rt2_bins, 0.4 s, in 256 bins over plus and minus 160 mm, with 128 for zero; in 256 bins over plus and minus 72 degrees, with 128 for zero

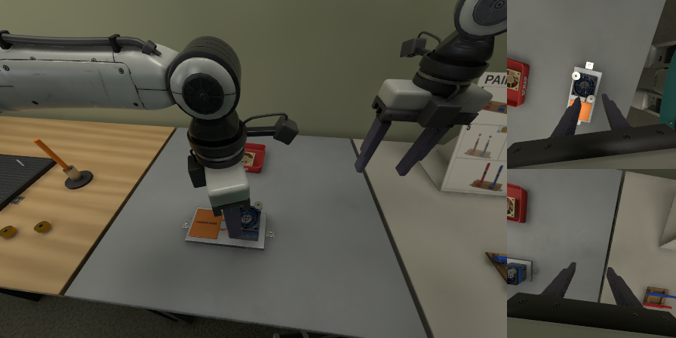R 409 -291 148, 0 0 -100, -18 -98 0, 74. L 344 22 98, 0 0 -100, -98 -18 0, 50. Base. Head -4 46. Camera 150 -6 428, 69 -5 -72, -7 -100 0

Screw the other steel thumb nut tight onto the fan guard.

0 128 128 128 128 128 128 108 138 149 163 128 128 183 133 128 128 128 128 128
